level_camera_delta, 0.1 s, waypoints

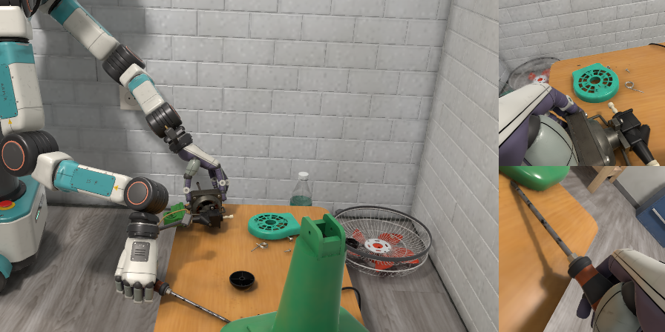R -182 699 842, -5 100 0, 4 0 -100, 10, tips 6 4 121, 19 31 94, 6 26 84, -8 22 81, -19 29 84. L -85 619 1169, 4 88 -47, -97 -7 -22, 72, tips 15 -5 123, 21 -92 122, 4 -92 123, -12 -91 120, -28 -85 106. Camera 951, 2 41 91, 100 -4 0

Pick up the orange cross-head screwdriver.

R500480500500500501496t485503497i499499494m501498494r500497490l503499495 L499502501501500500486t500453486i499531499m501516498r500507500l500500500
